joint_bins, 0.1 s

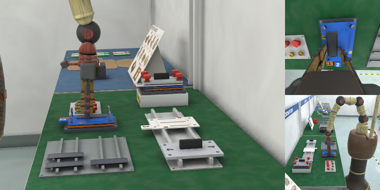R joints -8 24 55 88 12 17 -3, 467 77 854, -7 5 -100, -1 -100 -5, 44. Torso joints 385. Base. Camera 469 -1563 1277, 12 97 -22, 99 -12 -2

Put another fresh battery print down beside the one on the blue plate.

128 126 127 130 126 130 130 97 128 128 128 128
